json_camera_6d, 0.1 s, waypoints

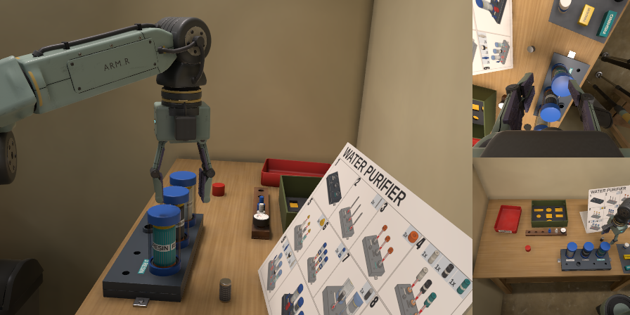R -91 56 738, -3 96 29, -97 5 -26, 63. Base. Camera 459, 4 -96 -29
{"arm": {"position": [-0.091, 0.056, 0.738], "rotation": [0.259, 0.291, -0.921, -0.965, 0.045, -0.257], "gripper": 0.063}, "base": [0.000, 0.000, 0.000]}

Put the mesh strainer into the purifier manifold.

{"arm": {"position": [-0.061, 0.067, 0.728], "rotation": [0.423, 0.277, -0.863, -0.906, 0.093, -0.414], "gripper": 0.037}, "base": [0.000, 0.000, 0.000]}
